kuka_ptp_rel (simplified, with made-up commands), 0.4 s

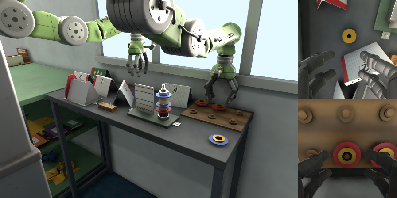R joints 1 28 25 40 143 113 48, 625 -212 56, 0 0 -100, -7 100 0, 58, tips 19 -37 147, 18 37 147, -18 38 147, -18 -37 147. L joints -5 -11 75 41 49 -132 65, 520 157 135, 0 0 -100, -98 -19 0, 41, tips 19 28 147, 18 -28 147, -18 -28 147, -18 28 147. Torso joints 813. Base. Camera -160 -495 384, 70 61 -38, 65 -76 -3

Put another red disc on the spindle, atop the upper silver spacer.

R: PTP_REL {A1 0.01, A2 1.31, A3 -3.39, A4 -0.92, A5 2.19, A6 -4.29, A7 2.17}
R: GRIP(58.7)
L: PTP_REL {A1 -0.05, A2 0.04, A3 0.04, A4 -0.06, A5 0.01, A6 -0.02, A7 0.06}
L: GRIP(40.9)
